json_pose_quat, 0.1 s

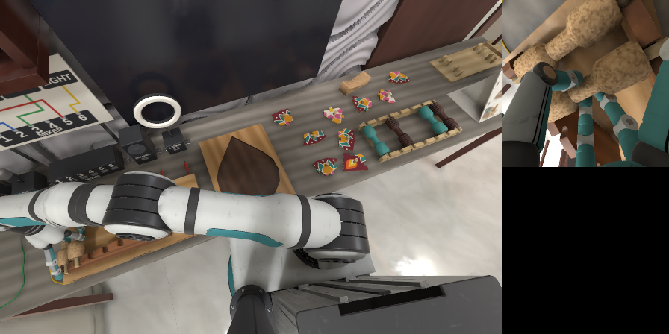R 203 715 98, -4 0 -100, 22 -98 0, 19, tips 0 -18 145, 117 -38 125, 10 14 152, -10 14 153, -112 -37 129. Base. Camera 1 182 843, 43 -7 -90, -16 -99 0
{"arm": {"position": [0.203, 0.715, 0.098], "rotation": [0.000, -0.994, -0.111, 0.021], "gripper": 0.019, "thumb": [0.000, -0.018, 0.145], "index": [0.117, -0.038, 0.125], "middle": [0.010, 0.014, 0.152], "ring": [-0.010, 0.014, 0.153], "little": [-0.112, -0.037, 0.129]}, "base": [0.000, 0.000, 0.000]}

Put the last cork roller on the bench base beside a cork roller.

{"arm": {"position": [0.203, 0.716, 0.094], "gripper": 0.005, "thumb": [0.000, -0.005, 0.138], "middle": [0.007, 0.003, 0.147], "ring": [-0.007, 0.003, 0.149]}}
